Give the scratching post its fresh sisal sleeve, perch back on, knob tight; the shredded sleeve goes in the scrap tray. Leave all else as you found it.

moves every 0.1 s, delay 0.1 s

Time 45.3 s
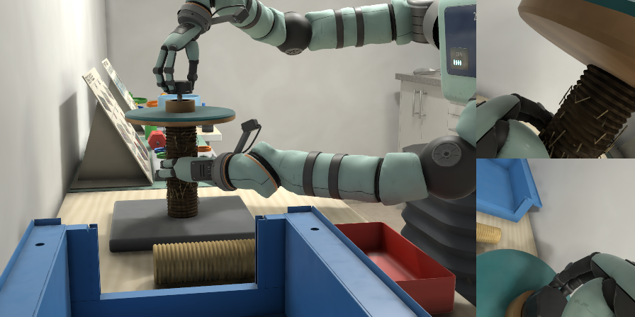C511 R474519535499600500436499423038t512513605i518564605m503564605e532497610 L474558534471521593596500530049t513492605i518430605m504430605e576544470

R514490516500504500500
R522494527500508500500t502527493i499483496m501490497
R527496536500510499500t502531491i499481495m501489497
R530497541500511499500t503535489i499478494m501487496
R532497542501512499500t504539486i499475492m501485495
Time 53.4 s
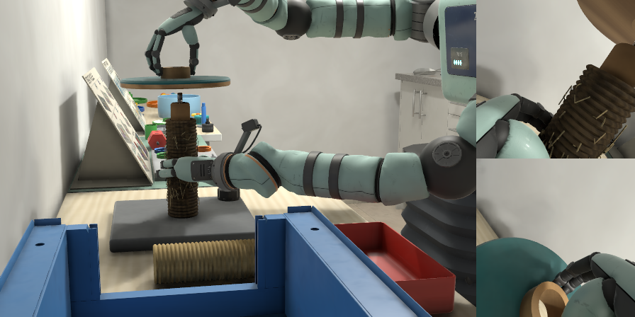C511 R470513541500600500405500470045t513510604i517567605m503568605e531488610 L474558534471521593596500530049t513492605i517430605m503430606e576544470

R479498541500505500500t503540487i500473493m502485496
R479498541500505500500t502535490i500477495m502487497
R480497540500505501500t501530493i500481496m501489498 L503494500
R480497540501505501500t501525495i500483497m501490498 L503482501
R480498539501505500500t501522496i500485498m501491498 L503468501
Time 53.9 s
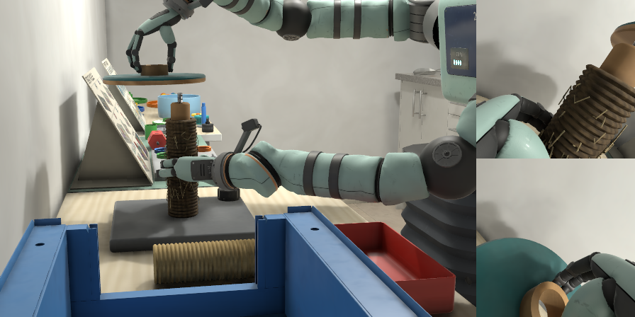C511 R458513564500600500402500478046t513509605i517568605m503568605e533489619 L474557534471521593595500530049t513492605i517430605m503430606e576545470

R484498533500504500500t501520497i499487498m501492498 L503456500
R489497525500503501500t501524496i499485498m501491498 L503449500
R495497514t502532492i499480496m500488497 L503446500
Rt503539488i499475494m500485496 L502445500
Rt504543485i499472492m501484496 L502446500
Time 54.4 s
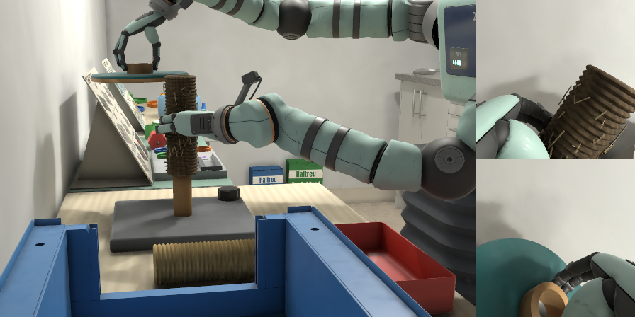C511 R449513579500600500401500484046t512509605i518567605m503568605e533488622 L474538535471521593595500530049t512492604i517430605m503430606e576545473

Rt504544485 L503447499
Rt504542485 L502447499
Rt504540487i499474493 L502449500
Rt504535490i499477495m500486497 L502456500
Rt504531492i498479495m500488497 L502465500
